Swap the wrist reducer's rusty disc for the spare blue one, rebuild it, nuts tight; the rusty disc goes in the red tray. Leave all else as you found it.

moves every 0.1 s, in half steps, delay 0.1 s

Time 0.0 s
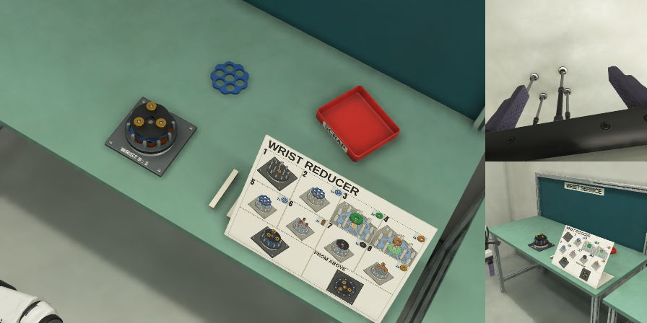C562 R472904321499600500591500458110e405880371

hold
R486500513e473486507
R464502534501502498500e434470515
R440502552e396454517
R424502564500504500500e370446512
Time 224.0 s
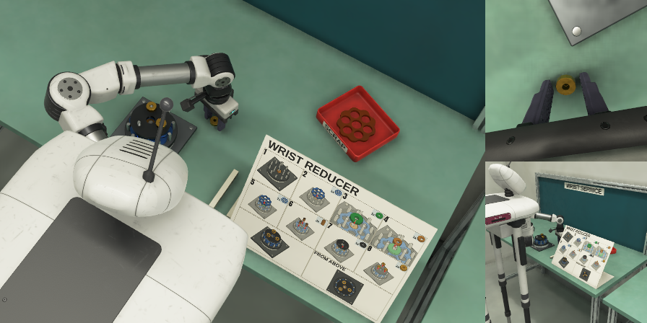C562 R514950517500600499431501573038e431873484

hold
hold
hold
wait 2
R500472500500488500500
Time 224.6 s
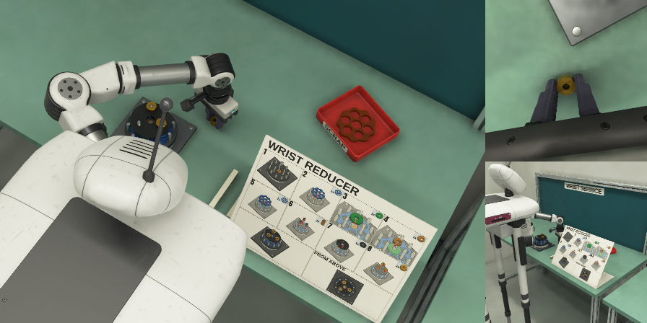C562 R514950517500600499431501573024e431874484

R498440499500470500500
R492416498500438500500
R487408494500408500500e488462476
R472416490499392502500e471494476
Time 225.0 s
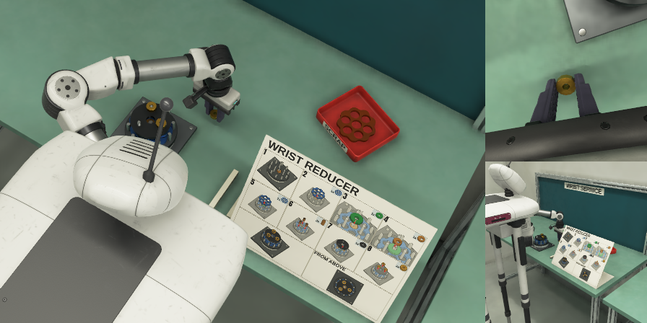C562 R514939516501600499416501554024e431867481

R454434485498388501500e461496467
R433454480498388499500e447504452
R419470471500388500500e439496435
R403488467499388502500e435488418
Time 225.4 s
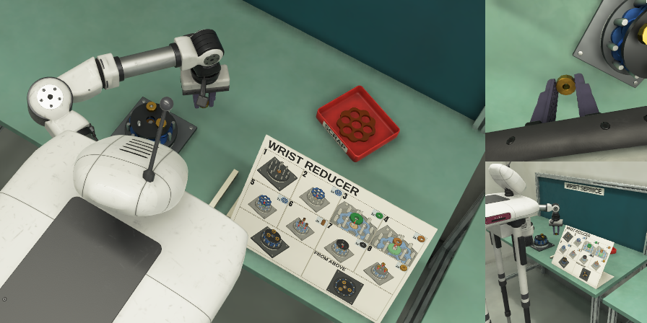C562 R504924513501600499403500474024e422865473

R394500465498388501500e431506411
R390506463498388499500e434510401
R392508464498394499500e446492394
R411506469498412501500e465482409
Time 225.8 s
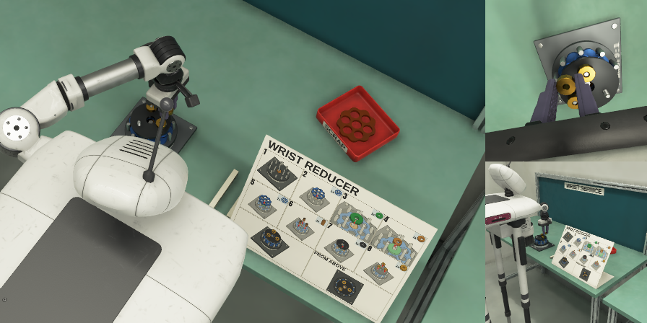C562 R482923506501600500455500411024e408865453

R435504478499436502500e481486435
R467502491499466502500
R490500497
hold
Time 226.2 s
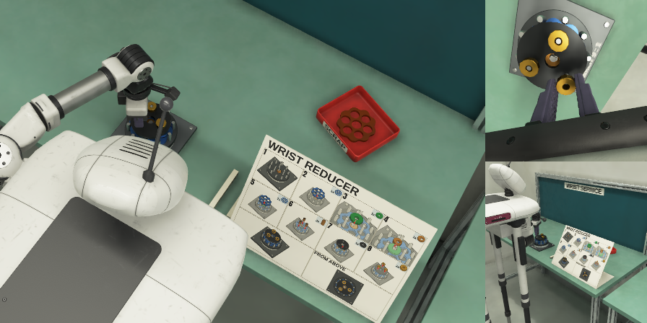C562 R467924501500600499503499400024e402863438

R500500500500500500500
R500500500
R500502500
R500506500
R500508500
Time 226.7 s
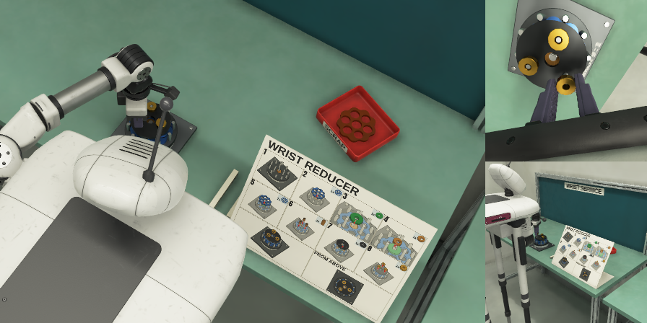C562 R467924501500600499504499400024e402862438

R500510500
R500512500
R500514500
R500512500
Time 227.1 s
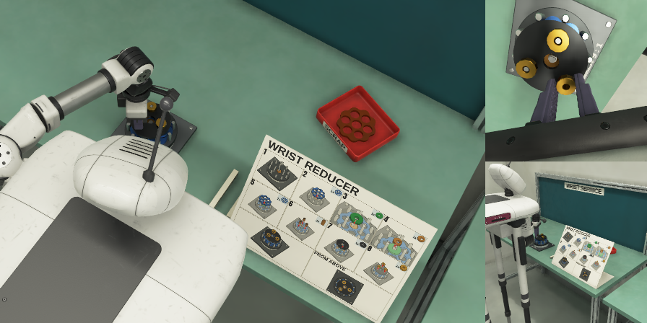C562 R467927501500600499504499400024e402863439

R500510500
hold
hold
R500504500500536500500
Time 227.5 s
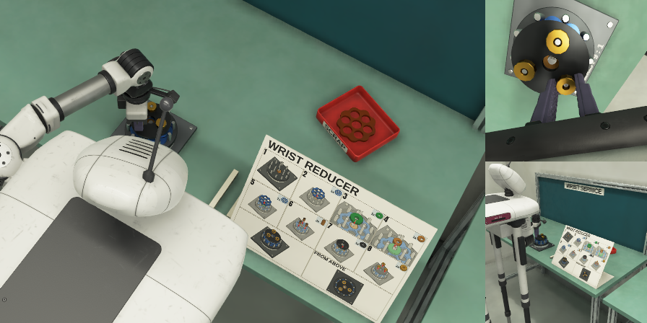C562 R467928501500600499504499400024e402864439

R500504500500576500500
R500504500500598500500
R500504500500606500500
R500504500500610500500e489548509
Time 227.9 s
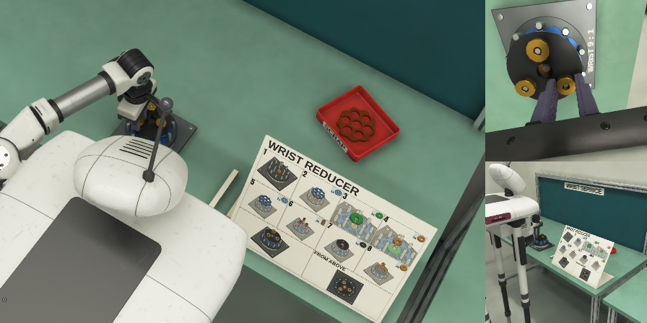C562 R467928501500600499450499413024e401868440

R500504500500612500500
R500504500500612500500
R500504500500612500500
R500504500500612500500
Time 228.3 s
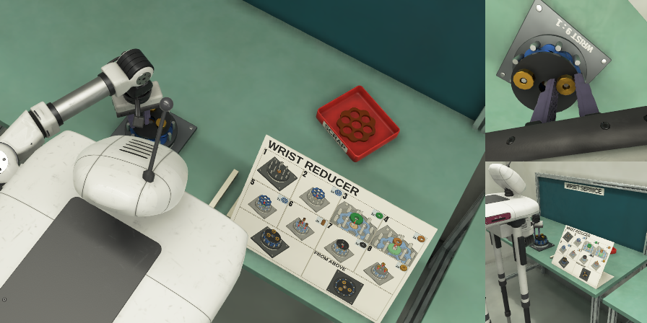C562 R467928501500600499405500468024e399877442

R500504500500612500500
R500504500500612500500e498516501
R498504499500612500500e499504498
R498504499500612500500
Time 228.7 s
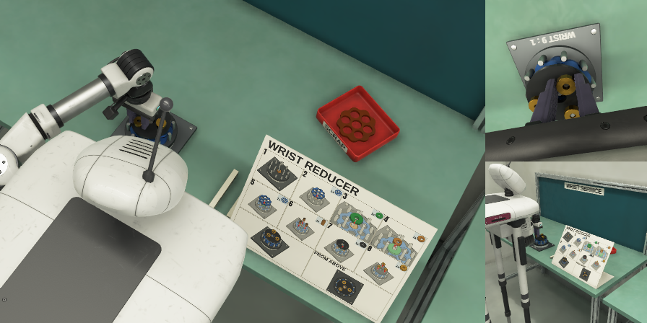C562 R467928501500600500418500557024e399882444

R498504499500612500500e501498498
R500504500500612500500e499492496
R500504500500612500500
R498504499500612500500e499514502
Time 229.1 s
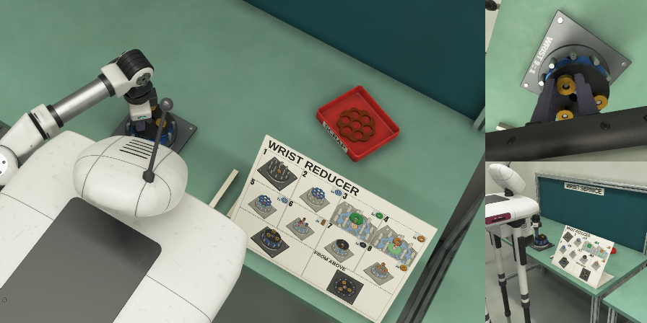C562 R467928501500600500487500599024e399882443

R498504499500612500500e498492493
R498504499500612500500
R498504499500612500500e501508502
R498504499500612500500e501496498
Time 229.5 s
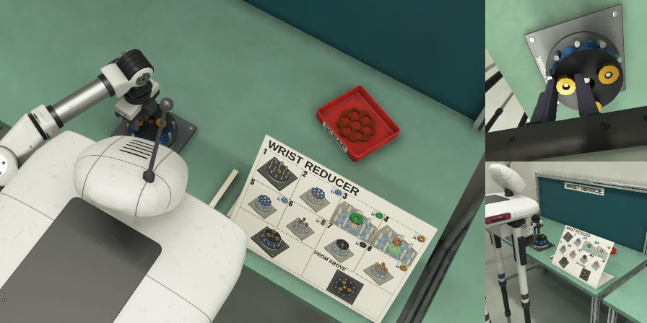C562 R467928501500600499565500576024e399883444

R498504499500612500500
R498504499500612500500e501508502
R498504499500610500500e501488496
R498504499500602500500
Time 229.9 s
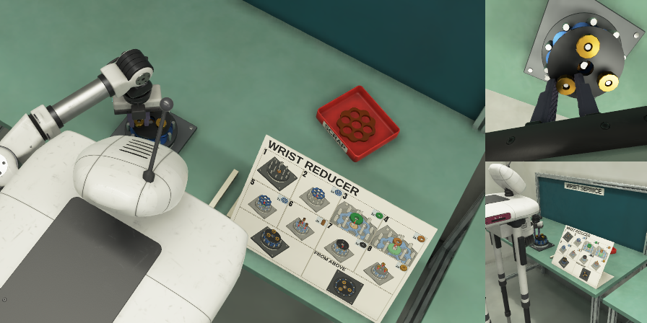C562 R467928501500600499600500503024e399884444

R498504499500588500510
R498504499500552500507
R500504500500518500500
R500502500500504500500
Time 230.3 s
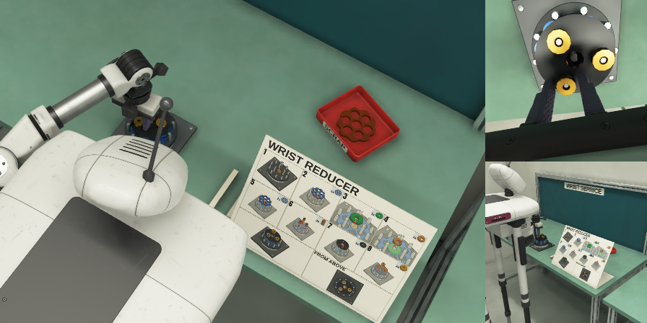C562 R467929501500600499589499454034e399885444

R500500500500494500500
R500500500500460500500
R500498500500424500500e500474492
R500498500500400500500
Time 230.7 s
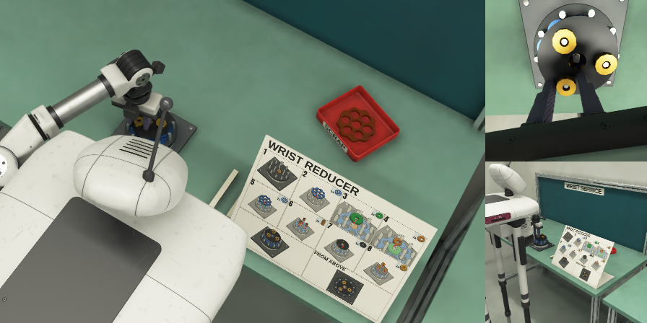C562 R467929501500600499596499472031e399884444

R500500500500388500500
R499500502500382500500
R500500500500382500500
R500500500500382500500e507456489
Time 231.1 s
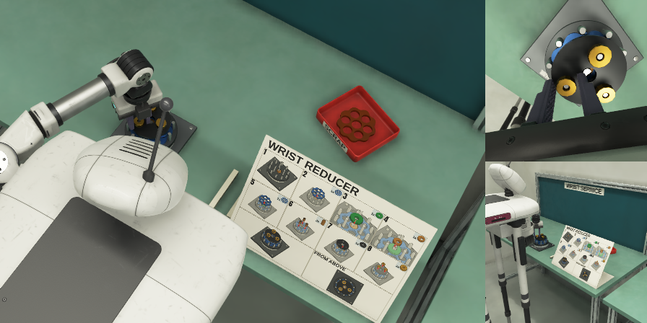C562 R467929502500600499585500553031e399877442

R500500500500382500500
R500498500500382500500
R500500500500382500500
R500500500501382498500e504486495
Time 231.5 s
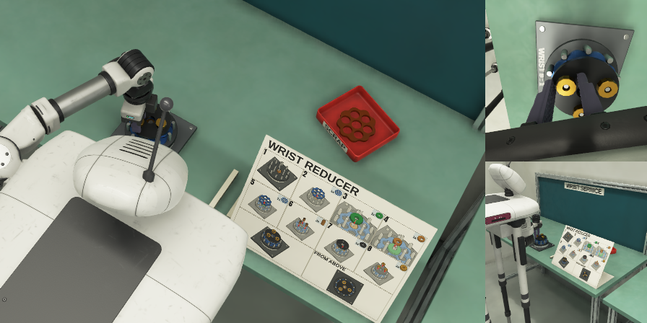C562 R467929501500600499512501599031e401867440

R500500500501382498500e501496496
R500500500500382500500e498508501
R500500500500382500500e500500500
R500500500500382500500e498508501
